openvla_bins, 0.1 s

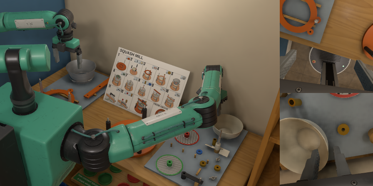R 361 92 1609, 14 88 45, -72 -22 66, 27. L -322 -137 1508, -3 81 58, 91 27 -33, 110. Base. Camera 1108, 3 -81 -58

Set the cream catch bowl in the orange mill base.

129 133 131 128 128 128 62 128 128 128 128 128 128 255 128 128 128
